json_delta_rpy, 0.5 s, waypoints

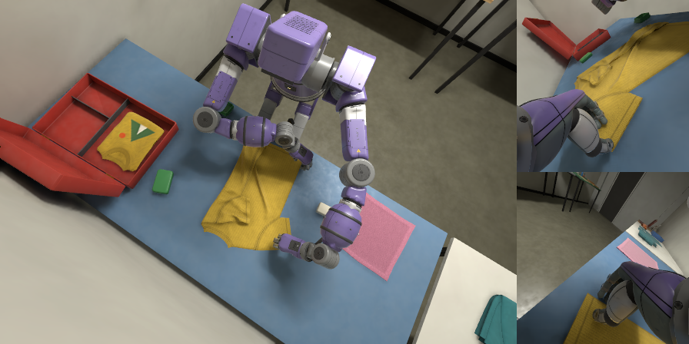R 264 170 821, 0 0 -100, -1 100 0, 22, tips 15 28 124, 21 65 125, 4 66 126, -13 66 122. L 612 253 821, 0 0 -100, -4 100 0, 28, tips 15 -25 124, 21 -69 125, 4 -68 126, -12 -69 122. Base. Camera 764 110 1899, -32 -7 -94, -42 90 8

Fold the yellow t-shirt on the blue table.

{"right": {"position": {"x": 0.2, "y": -0.1, "z": -4.1}, "rotation": {"roll": 0.1, "pitch": 0.0, "yaw": 0.0}, "thumb": {"thumb_x": -0.1, "thumb_y": 0.1, "thumb_z": 0.0}, "index": {"index_x": 0.0, "index_y": -0.1, "index_z": 0.0}, "middle": {"middle_x": 0.0, "middle_y": -0.1, "middle_z": 0.0}, "ring": {"ring_x": 0.0, "ring_y": -0.1, "ring_z": 0.0}}, "left": {"position": {"x": 0.0, "y": 0.0, "z": -5.2}, "thumb": {"thumb_x": 0.1, "thumb_y": 0.3, "thumb_z": 0.1}, "index": {"index_x": 0.0, "index_y": -0.2, "index_z": 0.0}, "middle": {"middle_x": 0.0, "middle_y": -0.7, "middle_z": -0.6}, "ring": {"ring_x": 0.0, "ring_y": 0.1, "ring_z": 0.0}}, "base": {"forward": -0.1, "left": 0.2, "turn_left": 0.0}}
